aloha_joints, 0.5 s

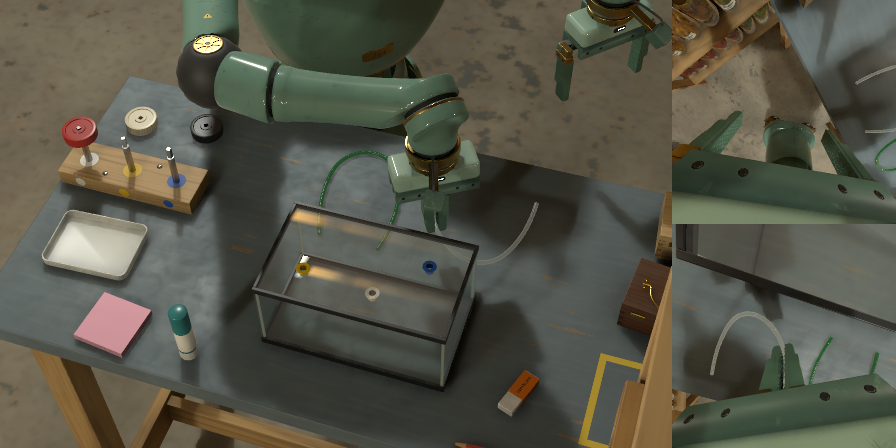R joints 115 26 -93 79 129 -108 102, 626 -141 60, 5 1 -100, -25 -97 -2, 5. L joints 117 36 -83 97 144 -126 108, 547 163 124, 0 0 -100, 0 -100 0, 110. Torso joints 167. Camera 1459 -608 1245, -59 23 -78, 42 90 -6
[2.044, 0.622, -1.454, 1.694, 2.520, -2.207, 1.879, 1.00, 2.002, 0.461, -1.626, 1.381, 2.255, -1.888, 1.772, 0.04, 0.167]

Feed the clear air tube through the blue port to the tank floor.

[2.043, 0.622, -1.453, 1.694, 2.518, -2.206, 1.878, 1.00, 2.112, 0.513, -1.491, 1.507, 2.232, -1.927, 1.671, 0.00, 0.167]
